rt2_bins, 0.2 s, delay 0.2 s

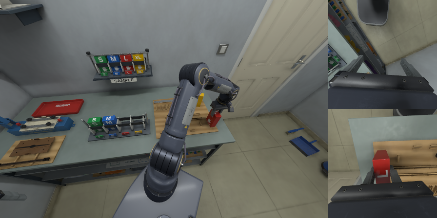R -105 -665 130, 0 0 -100, 80 60 0, 39. L 409 174 302, 0 0 -100, 0 100 0, 110. Base. Head -63 49. Camera 6 -72 737, 29 -59 -75, -89 -45 0

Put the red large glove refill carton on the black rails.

0 159 132 141 128 128 146 168 128 128 128 128 128 128 0 128 128 128 128 128
